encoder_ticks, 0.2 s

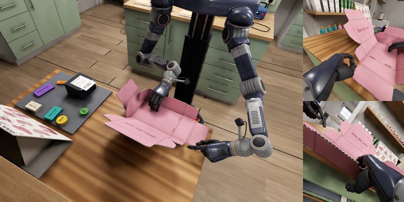R joints 47 16 -104 109 -42 -75 66, 451 -26 859, 46 -3 -89, 89 -5 46, 58, tips 15 11 125, 21 83 125, 4 85 126, -12 84 122, -27 86 110. L joints 34 66 -49 26 97 -90 -42, 585 246 886, -41 -52 -75, -78 62 0, 0, tips 33 -78 94, 29 -110 121, 6 -40 64, -10 -37 59, -22 -38 54. Torso joints 565. Base. Camera 1065 196 1609, -62 -27 -73, -44 90 4
2578,2234,860,3285,1571,1195,2799,58,15,11,125,21,83,125,4,85,126,-12,84,122,-27,86,110,2429,2796,1494,2339,3147,1029,1571,0,33,-78,94,29,-110,121,6,-40,64,-10,-37,59,-22,-38,54,565,0,0,2048

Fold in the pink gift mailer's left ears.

2573,2230,882,3270,1603,1205,2786,58,15,11,125,21,83,125,5,83,128,-12,84,122,-27,86,110,2394,2785,1502,2324,3143,1063,1573,0,33,-78,95,29,-110,121,6,-40,64,-10,-37,59,-22,-38,54,564,0,0,2048
